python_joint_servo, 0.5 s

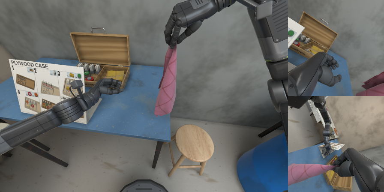R joints 94 32 -44 82 110 -90 -54, 503 -97 403, 32 25 -91, -28 95 17, 0, tips 12 43 124, 21 50 125, 4 52 126, -13 47 122, -27 49 109. L joints 50 60 -59 125 12 -33 134, 511 113 203, 35 -88 -33, -94 -35 -6, 25, tips 15 -27 125, 21 -67 126, 4 -67 126, -13 -68 122, -28 -69 109. Torso joints 250. Base. Head 0 42. Camera 115 1 560, 69 0 -73, 0 -100 0
right.servo_j([1.638, 0.565, -0.774, 1.437, 1.913, -1.571, -0.943])
right.gripper.move(0.000)
right.move_thumb(0.012, 0.043, 0.124)
right.move_index(0.021, 0.050, 0.125)
right.move_middle(0.004, 0.052, 0.126)
right.move_ring(-0.013, 0.047, 0.122)
right.move_little(-0.027, 0.049, 0.109)
left.servo_j([0.878, 1.049, -1.023, 2.182, 0.203, -0.575, 2.338])
left.gripper.move(0.025)
left.move_thumb(0.015, -0.027, 0.125)
left.move_index(0.021, -0.067, 0.126)
left.move_middle(0.004, -0.067, 0.126)
left.move_ring(-0.013, -0.068, 0.122)
left.move_little(-0.028, -0.069, 0.109)
torso.move(0.250)
base.move(0.000, 0.000, 0.000)
head.move(-0.001, 0.732)

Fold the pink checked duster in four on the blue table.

right.servo_j([1.470, 0.568, -0.628, 1.372, 2.099, -1.500, -1.035])
right.move_thumb(0.017, 0.063, 0.116)
right.move_index(0.020, 0.038, 0.120)
right.move_middle(0.004, 0.044, 0.123)
right.move_ring(-0.013, 0.048, 0.122)
left.move_thumb(0.015, -0.026, 0.125)
left.move_index(0.021, -0.066, 0.126)
left.move_middle(0.004, -0.067, 0.125)
left.move_little(-0.028, -0.069, 0.110)
